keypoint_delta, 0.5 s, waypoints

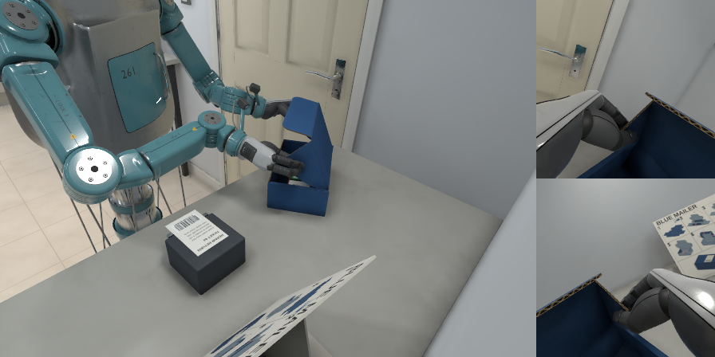R 82 412 642, 90 39 21, 25 -7 -97, 0, tips 17 39 123, 18 53 126, 5 52 124. L 127 413 854, 74 39 -54, -61 7 -79, 0, tips 17 -42 124, 17 -56 126, 4 -55 125. Base. Camera 555, 2 58 82, 100 -3 0

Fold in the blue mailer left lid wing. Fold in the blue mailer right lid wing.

R484547502505486506506484506t503522490i501481492m500494497 L484548504502485493502484493t501478490i503520492m501508496 B500500500
